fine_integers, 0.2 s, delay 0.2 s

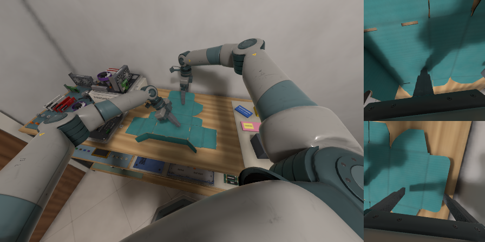R 751 -334 47, -2 1 -100, 82 -58 -2, 128. L 552 -195 19, -32 -45 -83, 82 -58 0, 0. Base. Head -24 50. Camera 125 -32 608, 58 -26 -77, -40 -92 0
75103,-33353,4656,-27766,-14344,177,12800,55244,-19543,1921,24664,12779,-7468,0,0,0,0,-4151,8770

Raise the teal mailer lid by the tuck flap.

73320,-31986,5919,-27463,-14275,462,12800,55105,-19717,525,24702,12816,-7362,0,3,2,0,-4149,8769
